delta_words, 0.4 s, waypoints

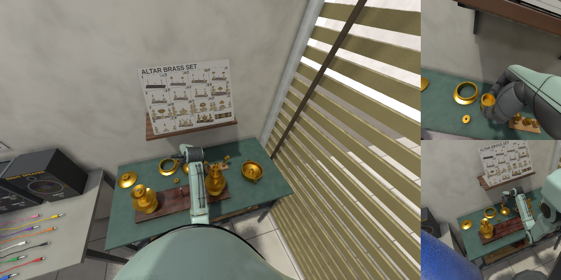R -172 710 509, -34 94 -1, -6 -1 100, 17, tips 19 30 149, 20 77 150, 9 54 76, -13 52 68. Base. Head -12 46. Camera 937, 0 72 69, 100 0 0

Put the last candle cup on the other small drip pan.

R left 74 up 69 near 103 tipnear 1 ccw 24 close 16t502520495i503482494m500499501r500500500 B500500500
